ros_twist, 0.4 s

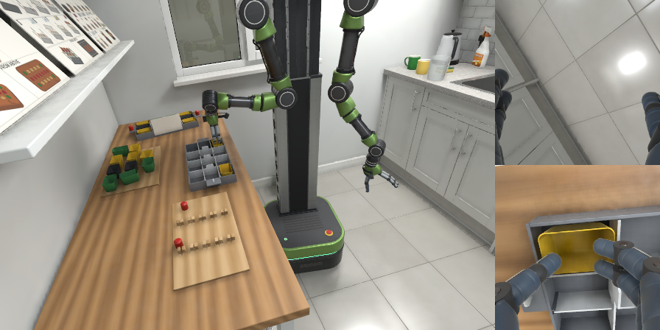R 22 -454 927, 0 0 -100, 99 15 0, 32, tips 0 -25 145, 12 24 147, -12 24 147. L 195 383 596, 29 41 -87, -50 -71 -50, 126, tips 0 75 145, 12 -74 147, -12 -74 147. Base. Camera 1309 -353 1539, -85 3 -53, 10 99 -10

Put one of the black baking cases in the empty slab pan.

right_twist: {linear: {x: 0.000, y: 0.001, z: 0.009}, angular: {x: 0.00, y: 0.00, z: 0.00}}
right_gripper: {position: 0.032}
right_thumb: {thumb_x: 0.000, thumb_y: 0.000, thumb_z: 0.000}
right_index: {index_x: 0.000, index_y: 0.000, index_z: 0.000}
right_middle: {middle_x: 0.000, middle_y: 0.000, middle_z: 0.000}
left_twist: {linear: {x: 0.000, y: 0.000, z: 0.000}, angular: {x: 0.00, y: 0.00, z: 0.00}}
left_gripper: {position: 0.126}
left_thumb: {thumb_x: 0.000, thumb_y: 0.000, thumb_z: 0.000}
left_index: {index_x: 0.000, index_y: 0.000, index_z: 0.000}
left_middle: {middle_x: 0.000, middle_y: 0.000, middle_z: 0.000}
cmd_vel: {linear: {x: 0.000, y: 0.000}, angular: {z: 0.000}}
